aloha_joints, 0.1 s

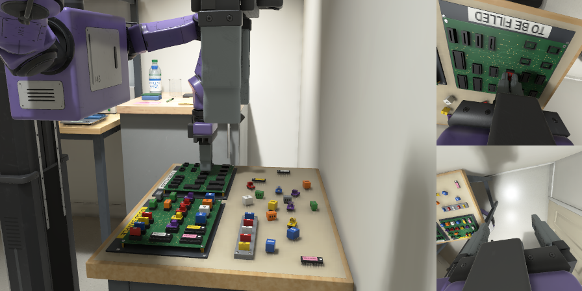R joints 123 56 56 36 -30 -126 20, 518 -632 308, 0 0 -100, 0 -100 0, 94. L joints 105 18 58 113 74 70 70, 380 23 41, 0 -1 -100, 0 100 -1, 9. Torso joints 742. Base. Camera 560 -996 357, -14 96 -24, 99 14 -1
[1.830, 0.323, 1.015, 1.967, 1.294, 1.222, 1.220, 0.09, 2.148, 0.973, 0.974, 0.620, -0.525, -2.202, 0.354, 1.00, 0.742, 0.000, 0.000, 0.000]

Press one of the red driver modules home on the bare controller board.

[1.799, 0.309, 0.999, 1.942, 1.278, 1.201, 1.227, 0.00, 2.126, 0.951, 0.978, 0.579, -0.516, -2.204, 0.338, 1.00, 0.742, 0.000, 0.000, 0.000]
